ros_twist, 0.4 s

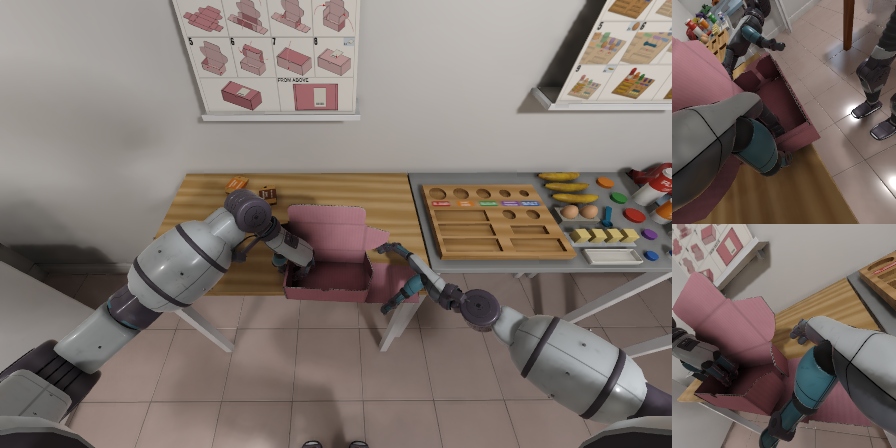R 478 -120 40, 3 91 -41, 100 -3 0, 119, tips 21 -35 139, 30 150 139, 6 150 141. L 497 126 28, -1 20 -98, 3 98 20, 5, tips 20 -43 152, 29 -68 153, 5 -69 151. Base. Head 0 52. Camera 132 0 719, 62 0 -79, 0 -100 0

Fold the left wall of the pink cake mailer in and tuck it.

right_twist: {linear: {x: -0.129, y: -0.021, z: 0.079}, angular: {x: -0.36, y: -0.32, z: 0.02}}
right_gripper: {position: 0.119}
right_thumb: {thumb_x: 0.000, thumb_y: 0.024, thumb_z: 0.016}
right_index: {index_x: 0.000, index_y: -0.035, index_z: 0.026}
right_middle: {middle_x: 0.000, middle_y: -0.035, middle_z: 0.026}
left_twist: {linear: {x: -0.003, y: 0.005, z: 0.000}, angular: {x: -0.52, y: 0.00, z: 0.00}}
left_gripper: {position: 0.001}
left_thumb: {thumb_x: 0.000, thumb_y: 0.000, thumb_z: 0.000}
left_index: {index_x: 0.000, index_y: 0.003, index_z: -0.001}
left_middle: {middle_x: 0.000, middle_y: 0.004, middle_z: -0.002}
cmd_vel: {linear: {x: 0.000, y: 0.000}, angular: {z: 0.000}}
head: {pan: 0.00, tilt: 0.00}
